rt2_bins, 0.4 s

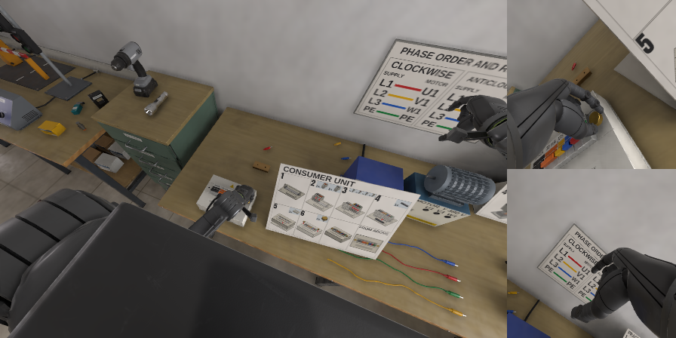R 583 -275 1242, 46 0 -89, 89 0 46, 42, tips 13 2 104, 13 77 105, 5 37 63, -8 34 56, -18 33 50. L 370 155 857, 1 0 -100, -100 0 -1, 2, tips 3 -28 104, 25 -47 105, 6 -38 58, -8 -35 52, -18 -34 47. Base. Head 22 58. Camera 116 25 1552, 49 20 -85, 38 -93 0

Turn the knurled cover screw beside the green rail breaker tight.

0 128 128 128 128 128 128 123 128 128 128 128 128 128 128 128 128 128 128 128 128 128 128 128 128 128 128 128 128 213 137 134 128 119 122 128 128 128 128 128 128 128 128 128 128 128 128 128 128 128
